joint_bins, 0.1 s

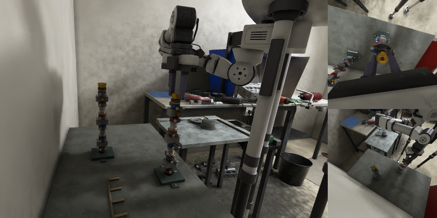R joints -7 102 -71 127 -69 97 -129, 347 341 1075, 0 0 -100, -100 8 0, 31. Torso joints 670. Base. Camera 34 835 1167, 57 -78 -25, -79 -60 8

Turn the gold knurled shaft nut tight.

130 134 125 128 131 122 164 54 128 128 128 128
